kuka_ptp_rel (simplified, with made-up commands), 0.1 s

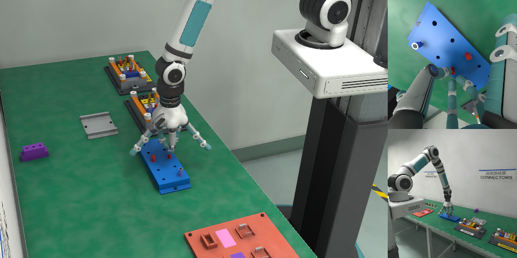R joints -7 45 111 1 23 101, 532 63 65, 0 0 -100, -8 -100 0, 16, tips 0 -16 146, 112 -36 130, 9 13 147, -9 13 147, -109 -36 133. Torso joints 783. Base. Camera 797 1233 884, -23 -81 -53, -97 26 3

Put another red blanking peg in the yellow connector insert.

PTP_REL {A1 0.05, A2 0.39, A3 -0.21, A4 0.00, A5 -0.17, A6 -0.05}
GRIP(19.6)
SET_thumb({thumb_x 0.0, thumb_y -1.0, thumb_z 0.0})
SET_middle({middle_x 1.0, middle_y 0.8, middle_z 0.0})
